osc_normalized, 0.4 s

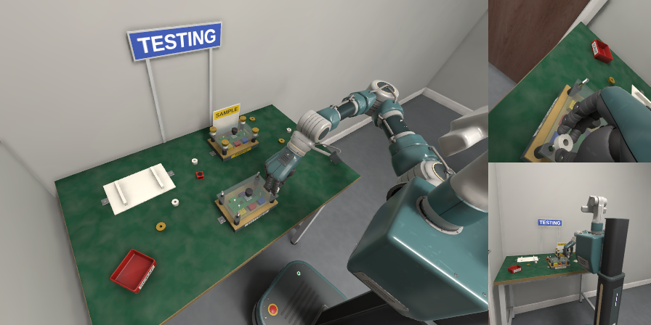R 367 10 888, 0 0 -100, 12 99 0, 13, tips 14 31 124, 24 59 126, 6 58 125, -10 43 56, -22 42 51. Base. Camera 212 425 1460, 39 -54 -75, -73 -68 12

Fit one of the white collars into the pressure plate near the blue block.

[-0.001, -0.003, -0.047, 0.000, 0.000, 0.000, 1.00, 0.000, 0.000, 0.000, 0.000, 0.000, 0.000, 0.000, 0.000, 0.000, 0.000, 0.000, 0.000, 0.000, 0.000, 0.000, 0.000, 0.000, 0.000]
